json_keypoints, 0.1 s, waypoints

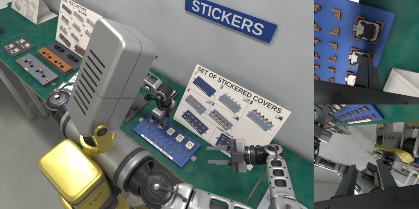R 315 -247 156, -46 82 -35, -55 -57 -61, 39. L 390 39 32, 0 0 -100, 100 -1 0, 0. Base. Camera -105 -349 899, 49 42 -76, 65 -76 0
{"right": {"points": [370.2, -345.2, 197.9, 331.5, -230.4, 173.6, 299.3, -264.0, 137.5]}, "left": {"points": [389.3, 39.7, 152.3, 399.7, 39.2, 32.3, 379.7, 39.4, 32.3]}, "base": [0.0, 0.0, 0.000]}

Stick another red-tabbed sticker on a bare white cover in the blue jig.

{"right": {"points": [370.8, -344.6, 198.4, 331.4, -230.1, 173.8, 299.7, -264.0, 137.5]}, "left": {"points": [389.3, 39.7, 150.4, 406.7, 39.0, 30.5, 372.7, 39.7, 30.4]}, "base": [0.2, -0.4, 0.000]}
